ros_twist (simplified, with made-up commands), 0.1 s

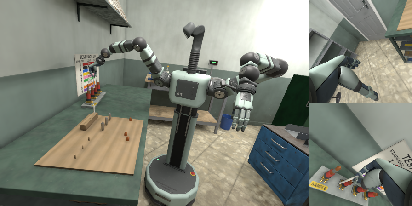R 276 -699 237, 0 1 -100, 24 -97 -1, 0, tips 13 32 104, 14 47 105, 5 37 57, -8 34 51. L 504 266 242, 0 0 -100, -100 0 0, 81, tips 13 10 103, 18 -89 104, 3 -89 105, -11 -90 102. Base. Camera 1077 158 455, -87 -35 -34, -41 91 11

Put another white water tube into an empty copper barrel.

right_twist: {linear: {x: -0.184, y: -0.165, z: 0.015}, angular: {x: 0.00, y: 0.00, z: 0.00}}
right_gripper: {position: 0.000}
right_thumb: {thumb_x: 0.000, thumb_y: 0.000, thumb_z: 0.000}
right_index: {index_x: 0.000, index_y: 0.000, index_z: 0.000}
right_middle: {middle_x: 0.000, middle_y: 0.000, middle_z: 0.000}
right_ring: {ring_x: 0.000, ring_y: 0.000, ring_z: 0.000}
left_twist: {linear: {x: 0.000, y: 0.000, z: 0.000}, angular: {x: 0.00, y: 0.00, z: 0.00}}
left_gripper: {position: 0.081}
left_thumb: {thumb_x: 0.000, thumb_y: 0.000, thumb_z: 0.000}
left_index: {index_x: 0.000, index_y: 0.000, index_z: 0.000}
left_middle: {middle_x: 0.000, middle_y: 0.000, middle_z: 0.000}
left_ring: {ring_x: 0.000, ring_y: 0.000, ring_z: 0.000}
cmd_vel: {linear: {x: 0.000, y: 0.000}, angular: {z: 0.00}}
